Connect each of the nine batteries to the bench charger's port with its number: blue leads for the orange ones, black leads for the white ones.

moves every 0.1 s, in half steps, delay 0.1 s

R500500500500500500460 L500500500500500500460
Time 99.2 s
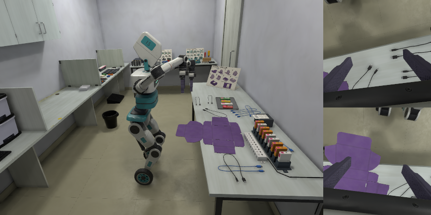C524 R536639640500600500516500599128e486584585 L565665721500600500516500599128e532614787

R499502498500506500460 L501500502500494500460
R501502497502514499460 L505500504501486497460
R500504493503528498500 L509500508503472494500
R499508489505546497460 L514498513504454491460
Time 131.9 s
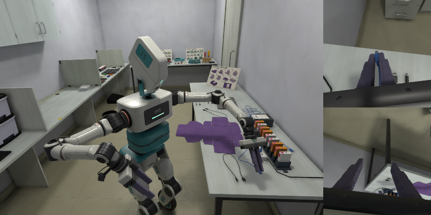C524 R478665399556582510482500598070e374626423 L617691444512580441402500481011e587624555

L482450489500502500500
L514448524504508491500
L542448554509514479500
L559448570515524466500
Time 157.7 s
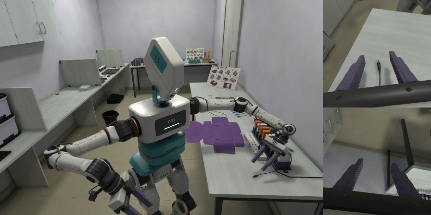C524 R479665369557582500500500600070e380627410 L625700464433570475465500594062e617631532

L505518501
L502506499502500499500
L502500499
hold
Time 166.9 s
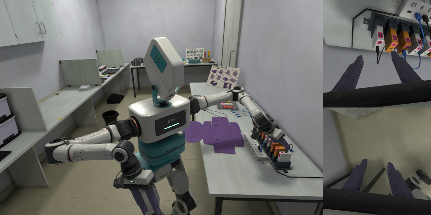C524 R481665370529594482412533534050e390613401 L662674479563576516466509594070e615615543

R505498504476438535500 L449472479449446520500
R506496506481444532500e536462486 L449476483448440523500e496490509
R505496504485454527500 L450476485451438523500
R506496503489468518500 L453474486454436524500
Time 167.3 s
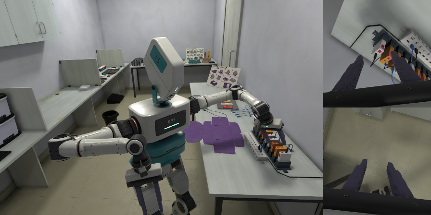C524 R482664371515596474402511486050e398605398 L651667475547588508432531566070e614614545

R505498504494482510500 L454478487458434527500
R501500502497492506500 L454482487462432526500
L456484488465430527500
L460490491468428528500
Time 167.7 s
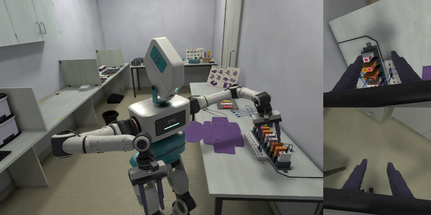C524 R483664372509595471405500469050e402602396 L640662472529596496405529513070e614614547

L463494491470428529500
L463496491473428529500e495504519
L466496492476426530500e494504522
L468496493479426533500e494508522
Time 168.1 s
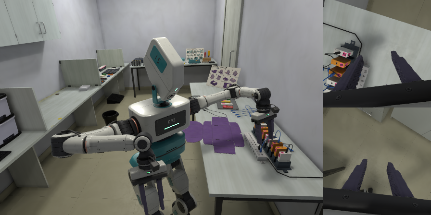C524 R483664372509595470405500469050e402602396 L632660470513598485410505456070e613615551

L471496494480426534500e494512522
L473496493482426533500e494514522
L474496494486426536500e492510523
L477500492487426537500
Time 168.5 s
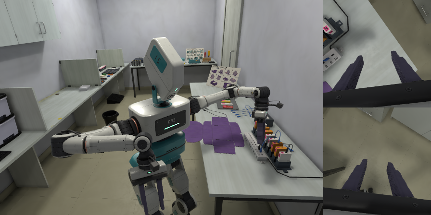C524 R483664372509595471405500469050e402602396 L625659468501596474450477416070e611618556

L479502491490428538500
L478508494492428539500
L480512493493428541500
L481516490494428542500
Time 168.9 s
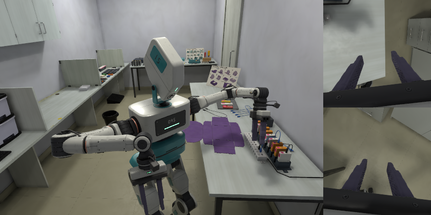C524 R483664372509595471405500469050e402602396 L620660467491593463510464407070e610620561

L481520490496430541500
L480520489498430545500
L480520489499432547500
L482520489501440541500
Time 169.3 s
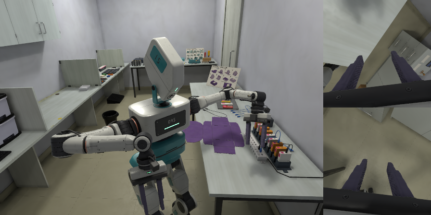C524 R483664372509595471405500469050e402602396 L615664464484586452572478435070e607625567

L482518489502450536500
L486512492502464527500
L493506495500478516500
L497504499500490507500
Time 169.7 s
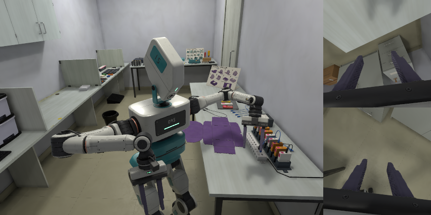C524 R483664372509595471405500469050e402602396 L612667462481583447592497461070e606626569

L500502500499496503500
hold
hold
B499500502
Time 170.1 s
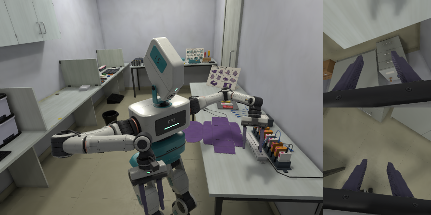C524 R483664372509595471405500469050e402602396 L612668462481582446594500466070e605627570

B499500508
B498500516
B497500525
R503500501 L501500502 B496500533
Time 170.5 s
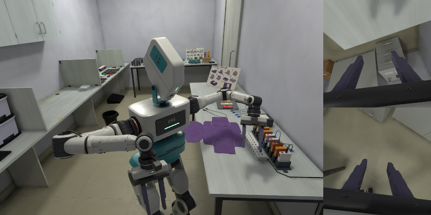C524 R486664372510595471406500467050e404602395 L612668465482582445595500469070e603627573

B496500541
B495500548
B494499554
L499500503 B494499560
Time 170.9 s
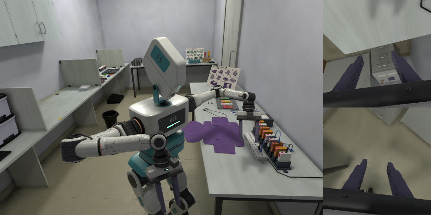C524 R504664376514595473411500454050e422602385 L615668486490582443598500482070e588627594

R500498500 B493500566
B493500571
B492499575
R500500500 B492499578
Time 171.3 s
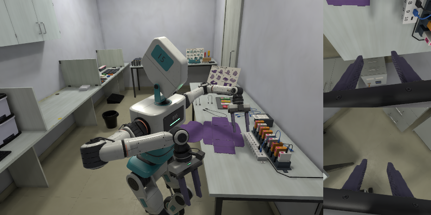C524 R528664385519595476423499436050e447602377 L614668516502582442600500503070e564627617

B491500579
R501500502 B491500580
B491499581
B492499581
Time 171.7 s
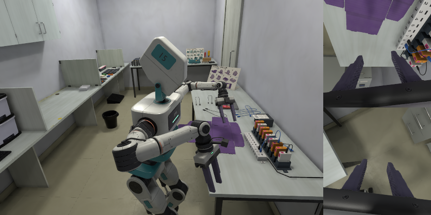C524 R550664400524595481438500421050e469602375 L606668546514582444597500524070e540627632

B492499579
B492499577
B492500573
B493500569
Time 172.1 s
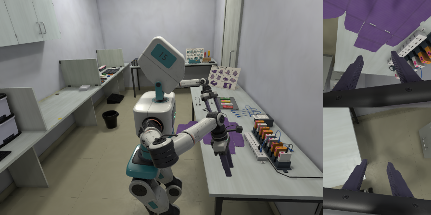C524 R572664425528595488462499408050e504602380 L587668581529582450587500550070e496627646

B493500564
B494499559
R499500498 B494499552
B495500546
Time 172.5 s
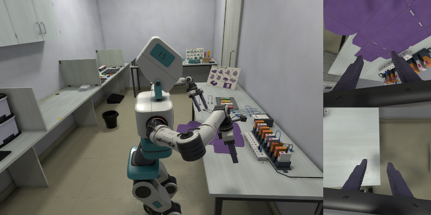C524 R583664443530595493478499402050e521602386 L570668600537582456577500564070e474627648

B496500538
R500500500 L502500499 B497500530
B498500522
B499500514
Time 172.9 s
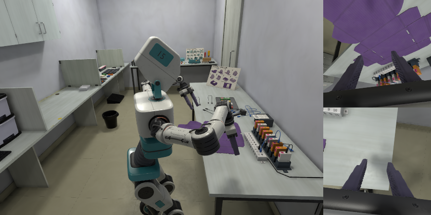C524 R588664457531595497490499400050e533602392 L557668611542582460569500573070e455627648

R499500498 L502500499 B501500507
B510500510
B524501522
L502504503 B537501534
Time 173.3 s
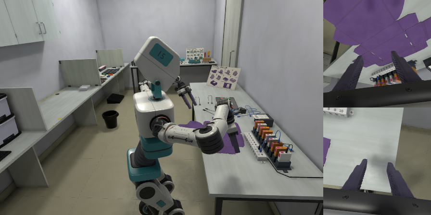C524 R590664461531595498494500400050e538602395 L554667614544582462566500575070e452627648

R505502504 B541501538
B534501531
B518501517
R496498498 L496498498 B504500508
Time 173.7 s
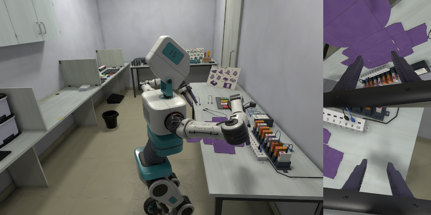C524 R612664480531595501505499400050e568602408 L560668628547582467558500582070e453627650

B499500510
L499498498 B500500521
B503500532
B505500542
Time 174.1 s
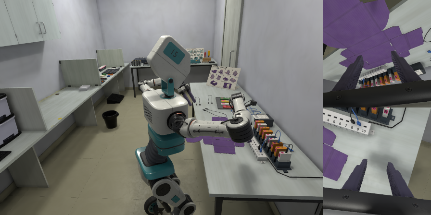C524 R613664484531595502508500400050e571602411 L555668630548582469555500584070e449627649

R499500503 L498500501 B506500551
B507500559
B508501565
B508501570
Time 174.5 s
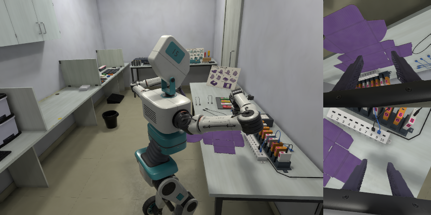C524 R619664505530595507523500403050e588602426 L539668640553582476541500591070e431627643

L498500501 B508500574
R500498500 B509500577
B509501579
R501500502 B509501579
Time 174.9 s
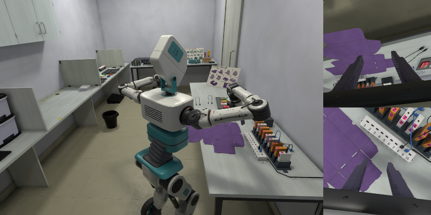C524 R621664537528595513544500410050e608602453 L513668651557582489520500598070e407627629

B509501577
B508500573
B508500569
B507500564
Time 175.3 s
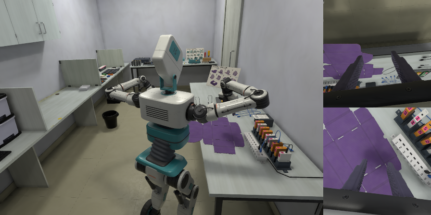C524 R614664574523595520566499425050e625602494 L480668656558582504494500600070e382627604

B507501557
B506501549
L502500499 B504500541
R501500497 L503500501 B503500531
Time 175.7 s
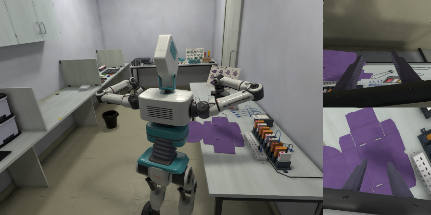C524 R606664594520595523577499436050e628602512 L461668655557582513479500598070e373627591

B502500521
B501500511
R502500499 L503500501
hold
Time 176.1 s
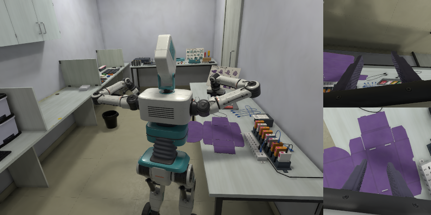C524 R601664602518595525581500442050e629602522 L452668653555582516472500596070e369627583

hold
hold
R501498502
R509492504
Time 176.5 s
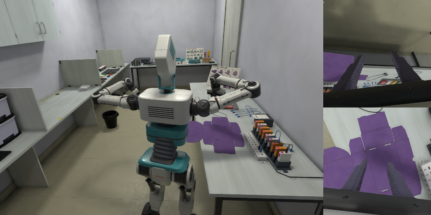C524 R601664602518595525581500442050e629602522 L453668653555582516472500596070e369627584

R522482510
R539464519498500501500
R557448527
R573436532
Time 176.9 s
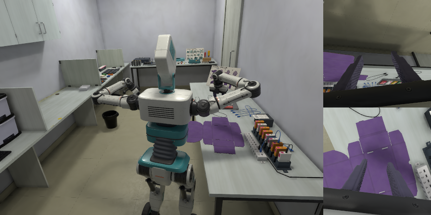C524 R608658605518595524581500442050e629602522 L453668653555582516472500596070e369627584

R584430530498500501500
R590426529
R595430524499498498500e489476518
R599440517499498498500e488478516
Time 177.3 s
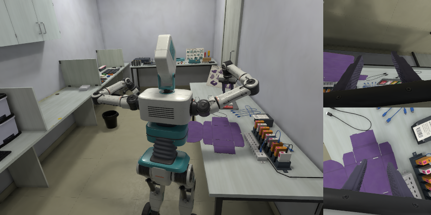C524 R626642612516596523582500442050e628599525 L453668653555582516472500596070e369627584

R605454507
R610478499
R614500490499500498500
R614518478
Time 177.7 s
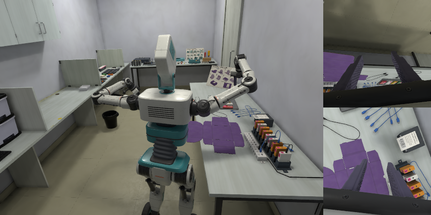C524 R649634613516596523582500443050e626596528 L453668653555582516472500596070e369627584

R612530466
R608536454502500499500
R603540446
R592546440501500497500e511522475
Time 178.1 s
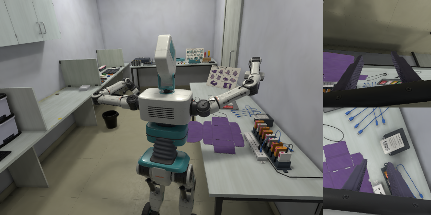C524 R676642603514596523582501443050e629602528 L453668653555582516472500596070e369627584

R582556437
R570570437501498497500
R559584438
R549590440502500499500
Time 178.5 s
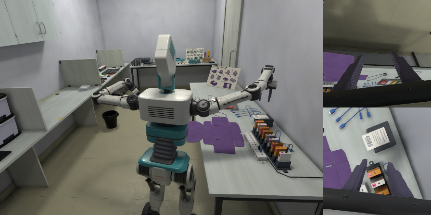C524 R690655591515596524583501444050e631607523 L453668653555582516472500596070e369627584

R542594441
R538598441501500497500
R534600439
R531600438502500499500
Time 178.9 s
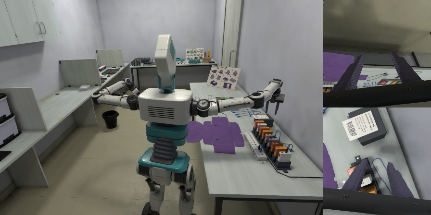C524 R700676578516596524583500444050e633617513 L453668653555582516472500596070e369627584

R528596440503500498500
R524588445
R519574452
R514552464
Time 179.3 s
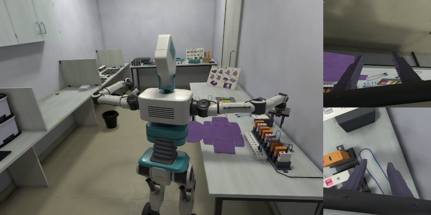C524 R706698564517595526583500445050e633625505 L453668653555582516472500596070e369627584

R509532479
R504514491
R501504497
hold
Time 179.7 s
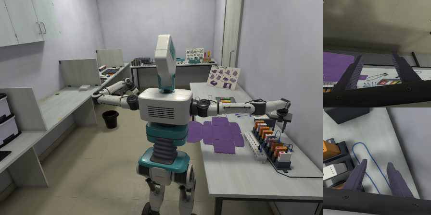C524 R707702561517595526583500445050e633626505 L453668653555582516472500596070e369627584

hold
R501510502500500500484
R501524502
R501538502
R502546503501498497500
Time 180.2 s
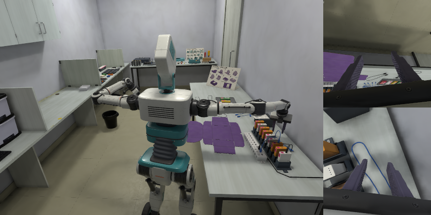C524 R707705561517595526583500445040e633626506 L453668653555582516472500596070e369627584

R504546502
R503542501500500500500
R501530502
R500520500
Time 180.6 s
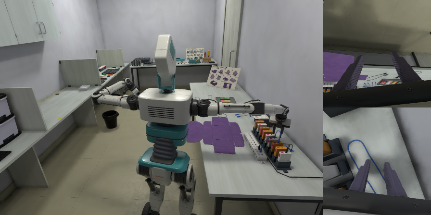C524 R708715562517595526584500445034e633628510 L453668653555582516472500596070e369627584

R500508500
hold
hold
R498502501500500500466
hold
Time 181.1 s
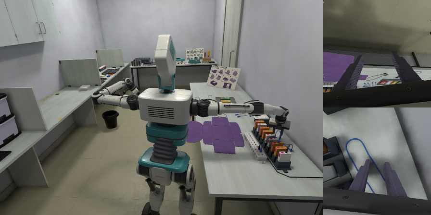C524 R708717562517595526584500445034e633629511 L453668653555582516472500596070e369627584

hold
hold
hold
hold
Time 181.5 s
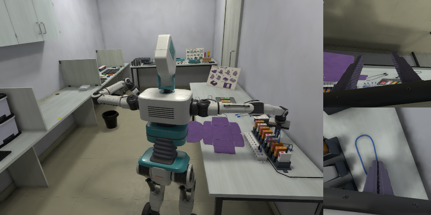C524 R707717562517595526584500445002e633629511 L453668653555582516472500596070e369627584

hold
hold
R503496501
R502488503
R501474511
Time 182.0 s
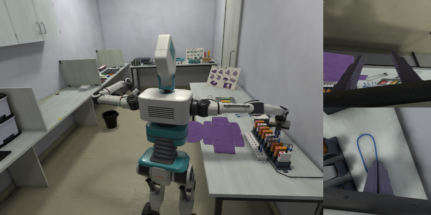C524 R708716562517595526584500445002e633629511 L453668653555582516472500596070e369627584

R502462515
R501448518
R500436521
R499422522500498500500
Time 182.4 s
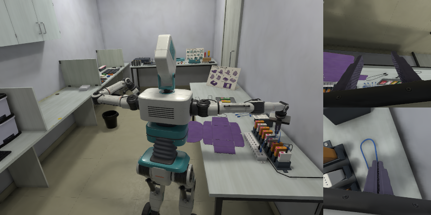C524 R708707566517595526584500445002e633627510 L453668653555582516472500596070e369627584

R495410524
R493400525500496500500
R491392524500496500500e500468512
R490388522500496500500e495462512
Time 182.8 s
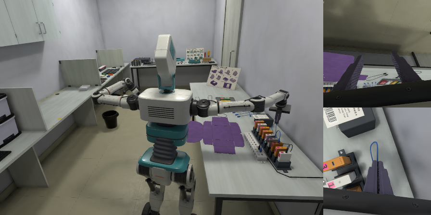C524 R707687571517595527585500447002e633623510 L453668653555582516472500596070e369627584

R487384521501494497500
R485386518501494497500
R484386516501494495500
R482384513502494492500
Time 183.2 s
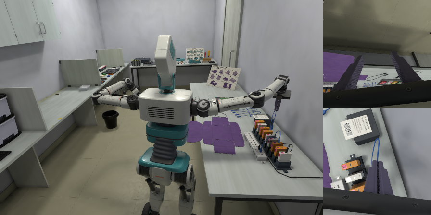C524 R703658575518594529587498451002e632613513 L453668653555582516472500596070e369627584

R479384512502492492500
R479386512502492492500
R479386512503492489500
R477386513504492486500e485452506
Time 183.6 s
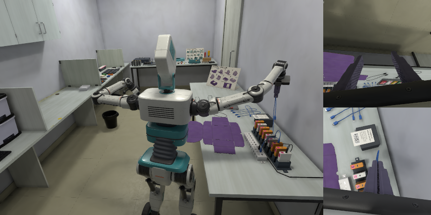C524 R699635578522592532589493455001e631607515 L453668653555582516472500596070e369627584

R476388514506492483500
R472392516510490473500
R470398517514488464500
R466404517517488453500
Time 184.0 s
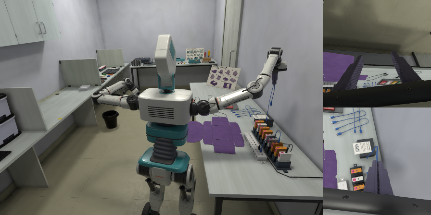C524 R693608581538583541590477462001e629600510 L453668653555582516472500596070e369627584

R459410521519486448500e509548456
R453422527516482456500e507544473
R451438531508480470500
R447460537498478492500
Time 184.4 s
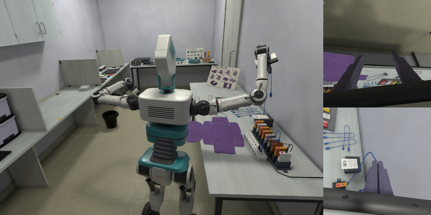C524 R684592585556563554583455467001e630607504 L453668653555582516472500596070e369627584

R447480537489478509500
R467494523490486510500
R489498509
hold
